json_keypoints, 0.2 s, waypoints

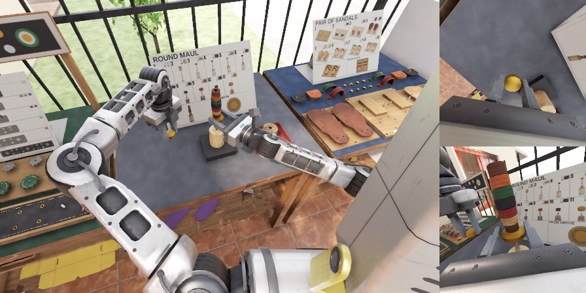R 557 210 168, 64 76 0, 76 -64 0, 45. L 500 370 144, 0 0 -100, 84 -54 0, 33. Base. Camera 16 188 666, 63 2 -77, 1 -100 -1
{"right": {"points": [479.6, 118.7, 168.6, 531.9, 231.6, 168.0, 581.9, 189.4, 168.0]}, "left": {"points": [499.6, 369.8, 264.1, 522.3, 355.4, 144.2, 477.7, 383.8, 144.0]}, "base": [0.0, 0.0, 0.000]}

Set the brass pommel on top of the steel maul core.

{"right": {"points": [479.1, 118.1, 142.5, 535.3, 227.7, 142.0, 577.7, 191.9, 142.0]}, "left": {"points": [512.0, 335.6, 319.2, 533.7, 331.9, 199.3, 491.4, 339.2, 199.2]}, "base": [-0.1, -0.1, 0.000]}
